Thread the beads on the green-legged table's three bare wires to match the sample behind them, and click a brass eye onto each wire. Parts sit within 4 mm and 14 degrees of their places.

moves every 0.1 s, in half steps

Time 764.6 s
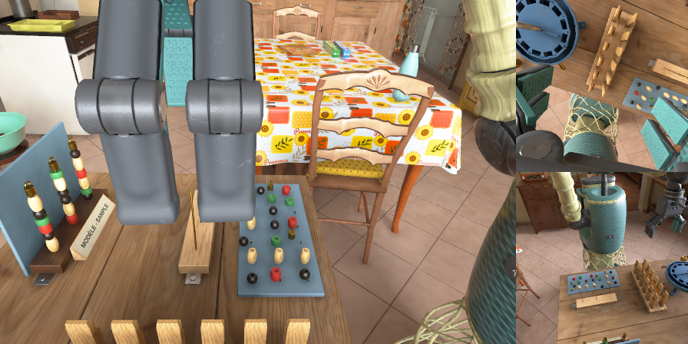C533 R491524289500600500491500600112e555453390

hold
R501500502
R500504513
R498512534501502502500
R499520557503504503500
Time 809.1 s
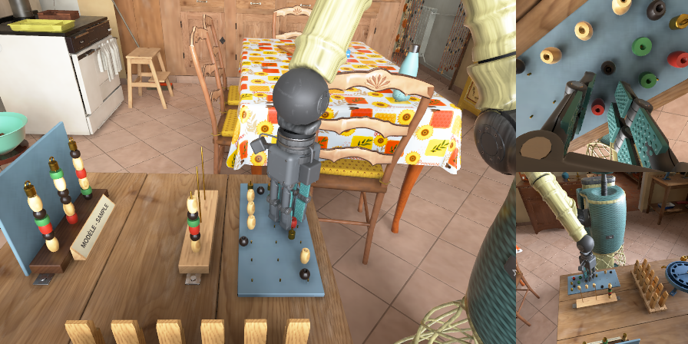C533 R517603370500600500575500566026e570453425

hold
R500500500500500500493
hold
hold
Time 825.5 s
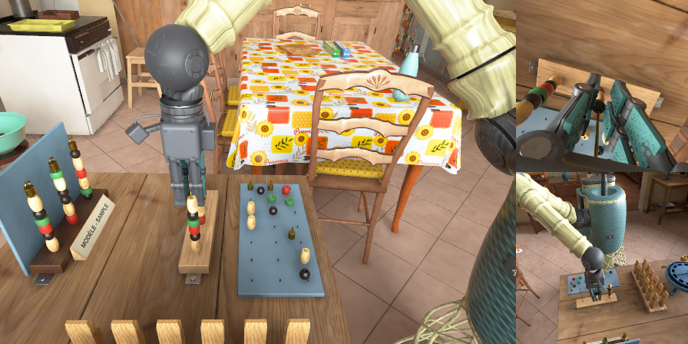C533 R472590365500600500498500600023e547474438

R502506499
hold
hold
hold
R527496500
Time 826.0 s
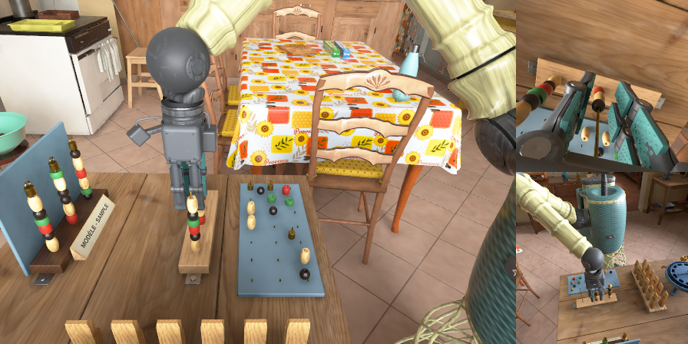C533 R473590365500600500498500600028e547474438

R559494502
R586494512e551478528
R597500528500502500493e562482541
R581512556e563496558
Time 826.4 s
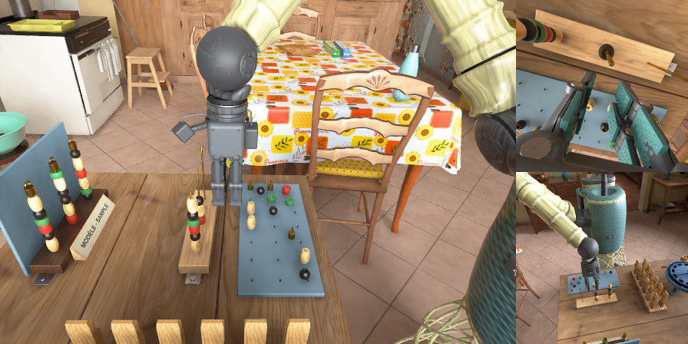C533 R491590369499600500498500600024e557469444

R557520585502504499500e559512571
R529524602501506497500e552526576
R508526604e544532572
R496524592502504499500e534532559
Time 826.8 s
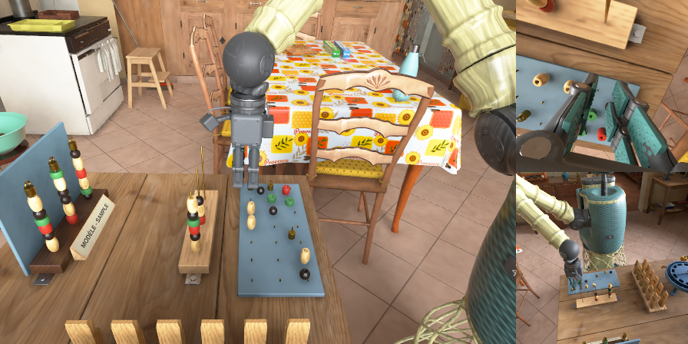C533 R496595390500600499501501600021e569474460

R494518571502504499500
R494508540
hold
R498500501
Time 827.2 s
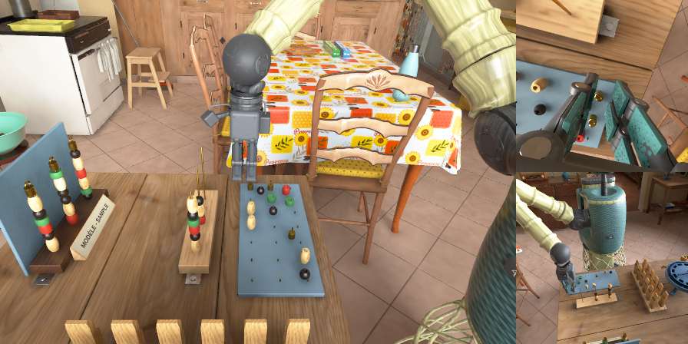C533 R495597397500600500503500600021e573478466

hold
hold
hold
R496506499500494500500
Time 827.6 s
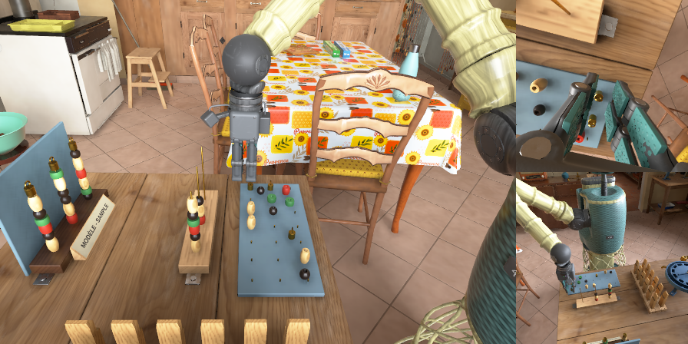C533 R495597397500600500502500600021e572477465

R494514500500490500500
R496524499500492500500
R497528499
R499526498
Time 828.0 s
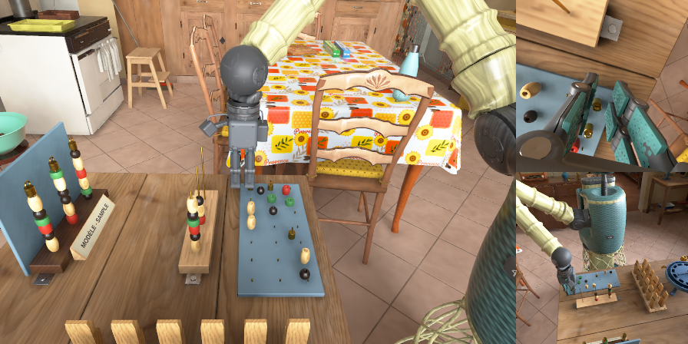C533 R494602397500600500498500600021e569479465

R502520499e488508502
hold
hold
hold
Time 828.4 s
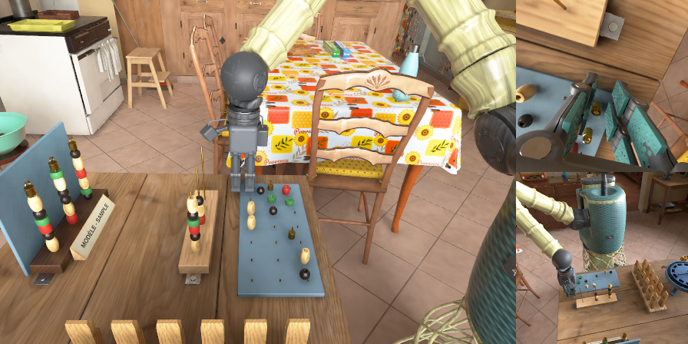C533 R494604397500600500498500600021e568480465

R499500498500500500479
hold
hold
hold
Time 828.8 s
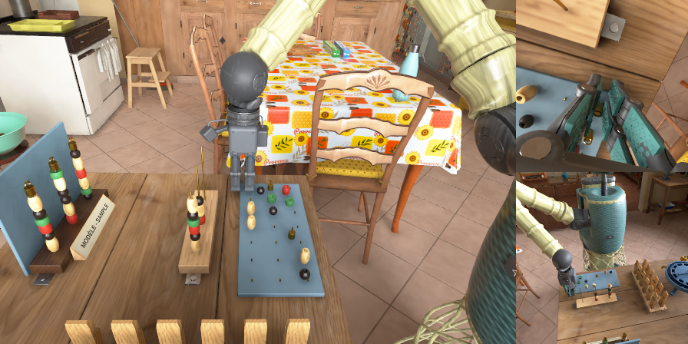C533 R494604397500600500498500600012e567480465

hold
hold
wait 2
R500470500
R499440498e531484505
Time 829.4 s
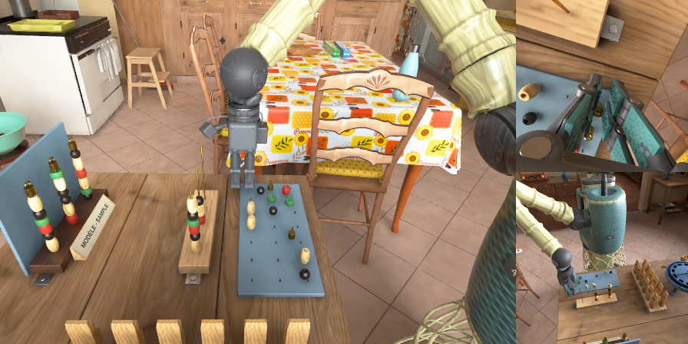C533 R494601397500600500498500600012e569479465

R496410487e534478500
R488400470e525472486
R477404449e503466465
R469416430e483464449
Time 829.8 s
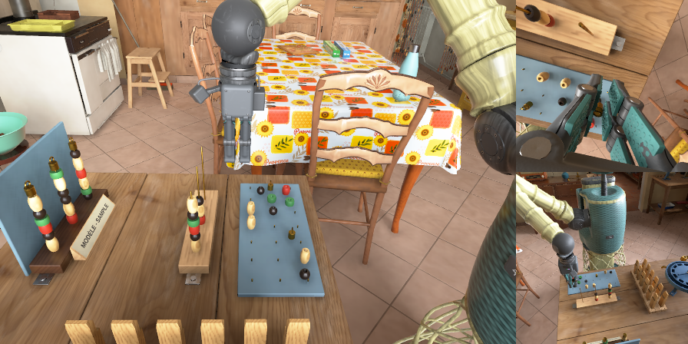C533 R491580389500600500498500600012e574474462

R462432415e466466435
R460446408e458470427
R458458402e450474424
R455466401e448478422
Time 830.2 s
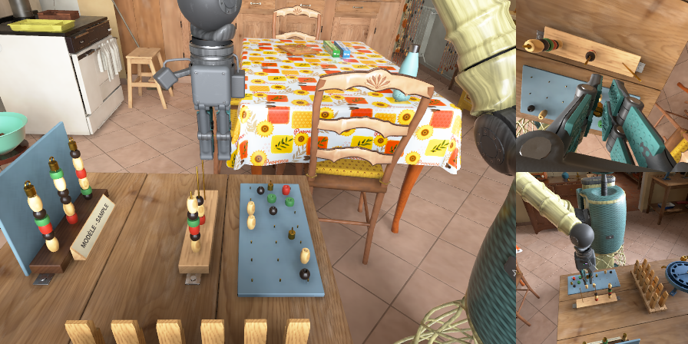C533 R482569370501600501498499600012e565467447

R455478399e444484419
R455488399e444492417
R461498412e450498430
R470506434
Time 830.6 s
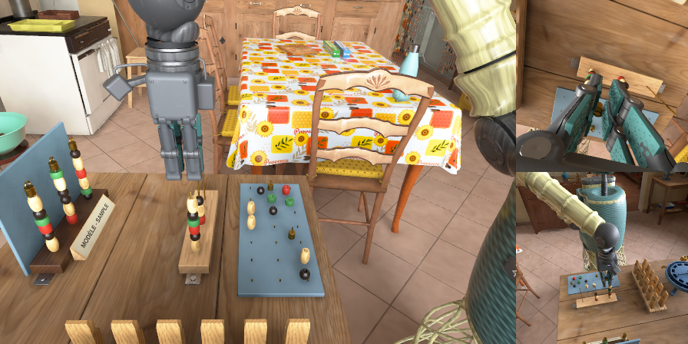C533 R473567350501600501498499600012e553464429

R485506465
R494504489
hold
hold
